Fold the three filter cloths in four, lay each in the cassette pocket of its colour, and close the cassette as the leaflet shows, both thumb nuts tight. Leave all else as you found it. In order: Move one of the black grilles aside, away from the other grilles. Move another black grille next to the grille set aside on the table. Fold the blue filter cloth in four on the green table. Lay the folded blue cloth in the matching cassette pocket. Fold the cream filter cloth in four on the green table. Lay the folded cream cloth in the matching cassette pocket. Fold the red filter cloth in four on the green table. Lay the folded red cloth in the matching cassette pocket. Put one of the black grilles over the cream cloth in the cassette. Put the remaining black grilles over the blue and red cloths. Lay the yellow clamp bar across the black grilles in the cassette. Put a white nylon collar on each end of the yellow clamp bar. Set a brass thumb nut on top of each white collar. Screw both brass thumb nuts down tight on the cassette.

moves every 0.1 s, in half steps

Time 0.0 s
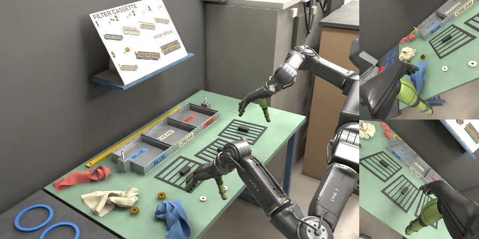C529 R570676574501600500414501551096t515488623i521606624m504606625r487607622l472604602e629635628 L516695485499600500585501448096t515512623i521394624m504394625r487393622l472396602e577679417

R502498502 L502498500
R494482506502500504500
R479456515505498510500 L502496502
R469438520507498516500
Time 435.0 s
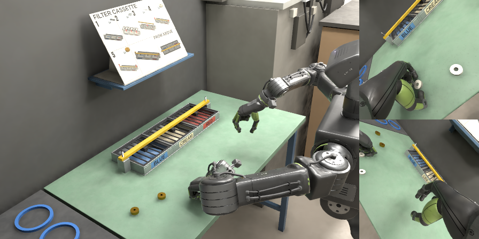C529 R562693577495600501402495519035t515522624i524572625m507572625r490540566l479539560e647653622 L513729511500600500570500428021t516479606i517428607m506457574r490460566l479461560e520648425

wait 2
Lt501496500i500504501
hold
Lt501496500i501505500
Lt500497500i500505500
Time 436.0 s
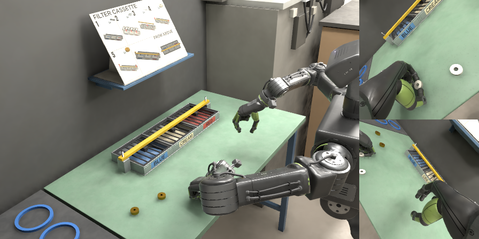C529 R562693577495600501402495519035t515522624i524572625m507572625r490540566l479539560e647653622 L513728511500600500570500428010t517472607i518437608m506457574r490460566l479461560e520648424

Lt500499500i500500501
Lt500499499i500502499m500500499r500500499l500500499
Lt501497498i501503498m500500497r500500497l501500497
hold
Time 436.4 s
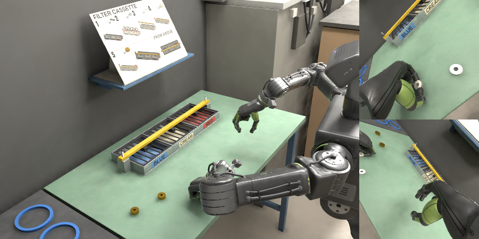C529 R562693577495600501402495519035t515522624i524572625m507572625r490540566l479539560e647653622 L513729511500600500570500428009t518471606i518437607m506457572r490460564l479461558e520648424

Lt501496499i501504499m500500497r500500497
Lt500497499m500500497r500500497l500500498
Lm500500497r500500497l500500498
Lm500500497r500500497l500500498
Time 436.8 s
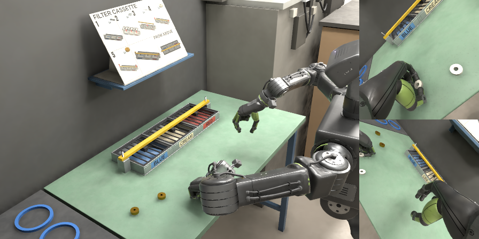C529 R562693577495600501402495519035t515522624i524572625m507572625r490540566l479539560e647653622 L513729511500600500570500428009t518470607i518437607m506456569r490460561l479461555e520648424

Lm500500497r500500497l500499498
hold
Lm500499498r500499498l500499498
hold
L502492500
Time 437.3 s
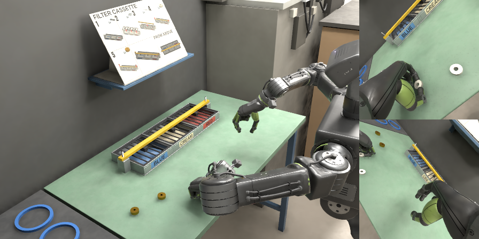C529 R562693577495600501402495519035t515522624i524572625m507572625r490540566l479539560e647653622 L513729511500600500570500428009t518470607i518437607m506456565r490459558l478459553e520648424

L502484500m500500499r499498499l500499499
L500480500
L500478500
L502478500
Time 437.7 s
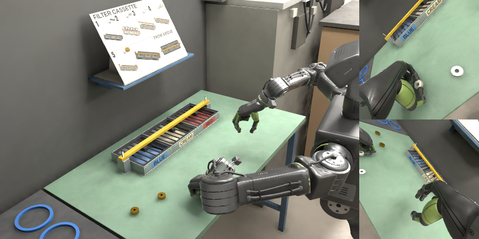C529 R562693577495600501402495519035t515522624i524572625m507572625r490540566l479539560e647653622 L513725511500600500570500428009t518470606i518437608m506456565r490458557l478458552e520647424

L502480500
hold
hold
L502498498
hold
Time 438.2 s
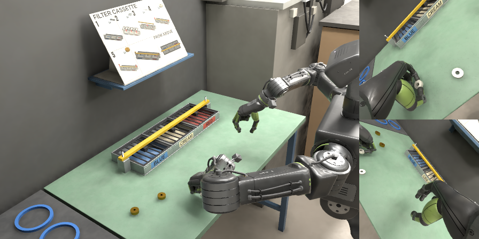C529 R562693577495600501402495519035t515522624i524572625m507572625r490540566l479539560e647653622 L513723511500600500570500428009t518470606i518437608m506456564r490458557l478458552e520645423

Ri500501500
Rt499496501i499505502m499496498
Rt499486502i497516502m498483487
Rt499475500i494525500m499476471
Rt500472498i493525497m500477457
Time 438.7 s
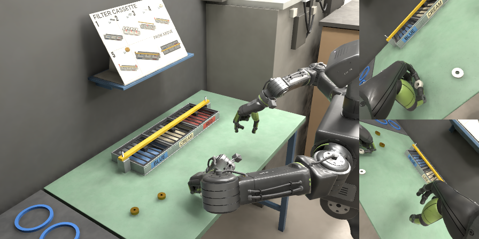C529 R562693577495600501402495519048t514509626i521588627m505555611r490540566l479539560e647653622 L513723511500600500570500428009t518470606i518437608m506456564r490458557l478458552e520645423

Rt501479497i495518496
Ri497509498m501499482
Rm500500492 Lt499498499i500505498
hold
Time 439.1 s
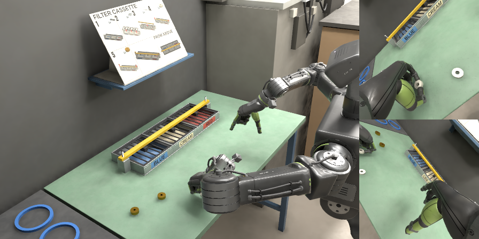C529 R562693577495600501402495519072t515488623i515606624m506545577r490540566l479539560e647653622 L513723511500600500570500428009t518470606i518437608m506456564r490458557l478458552e520645423

hold
hold
hold
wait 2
R493504482500498498500t500507502i500492502 L477476485500498500500
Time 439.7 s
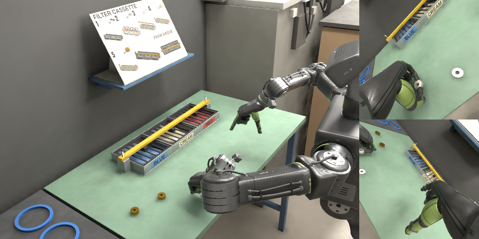C529 R562693577495600501402495519072t515488623i515606624m506544574r490540566l479539560e647653622 L513723511500600500570500428009t517470607i518437608m506456564r490458557l478458552e520645423

R484512467500494498500t500509503i500490503m500500499r500500499l500500499 L454454471500496500500
R481516459500494498500t500508501i500492501m501500500r500501500l501500500 L445446464500494500500
R481516461500494496500i500495500r500501500 L445446464500494500500
R481516461500494496500t500506499r500500501 L446446466500494500500e522474466
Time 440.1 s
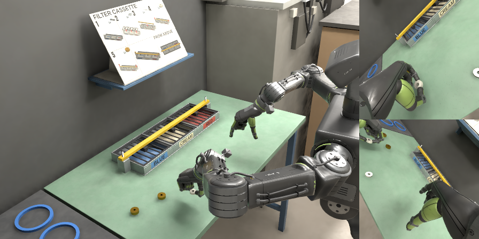C529 R558696569497600500401497515058t515496625i515595626m507544574r490541566l479539559e638654621 L502713505500600500572500431009t517470607i518437608m506456564r490458557l478458552e524641414

R482514463500494496500t500507499i500497500 L446446468500494500500
R482514463500494498500t500505498i500496500 L448446467500494500500
R481514461500494498500i500496499 L450448469500494500500
R477520451t500504496i500496497 L458464479
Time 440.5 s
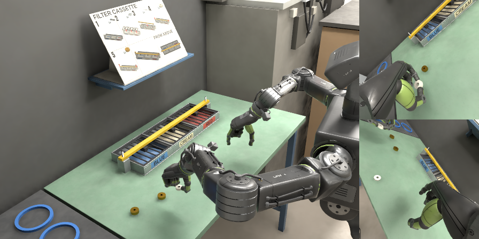C529 R554700562500600500401500511049t516504624i515591626m507544574r490540566l479539560e627656618 L492703498500600500575500434009t517470607i518437608m506456564r490458557l478458552e528638409

R472526440t499505493i499495493e432510474 L467480488498496500500
R470530434i499495492 L472488496498496502500
R469528432t500504491i500496492 L474488498500496502500
R471528432t500505491i500496492 L474488496500496500500
